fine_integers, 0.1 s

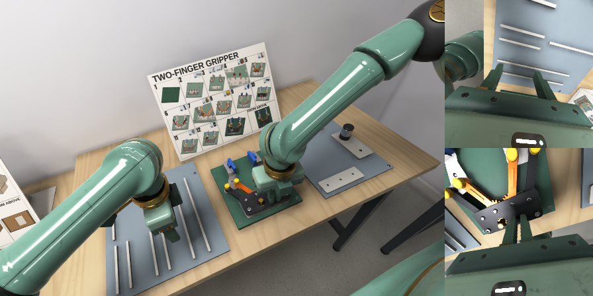R 402 -18 45, 1 0 -100, -17 -99 0, 8. L 422 247 100, 0 1 -100, 100 -1 0, 64. Base. Camera 161 178 556, 67 -20 -72, -39 -92 -10
40204,-1841,4486,-31278,2625,-131,843,42190,24720,10028,-22271,-22113,-83,6412,0,0,0

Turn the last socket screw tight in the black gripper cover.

40041,-1736,4649,-29780,9992,-130,2343,42146,24745,10039,-22276,-22124,-82,6412,-2,21,2
